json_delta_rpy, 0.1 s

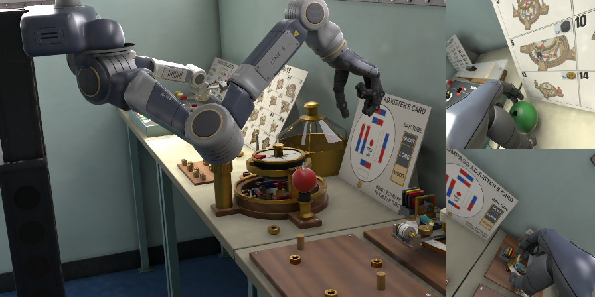R 574 -371 285, 0 -1 -100, 100 0 0, 34, tips 15 22 124, 24 71 125, 6 72 125, -10 40 66, -21 39 59. L 546 676 31, 0 0 -100, -70 -71 0, 68, tips 15 -6 124, 23 -88 126, 6 -88 125, -10 -40 66, -21 -39 60. Base. Camera -53 -1599 588, 25 93 -26, 96 -28 -6

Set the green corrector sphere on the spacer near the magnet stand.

{"right": {"grip": 0.36}}
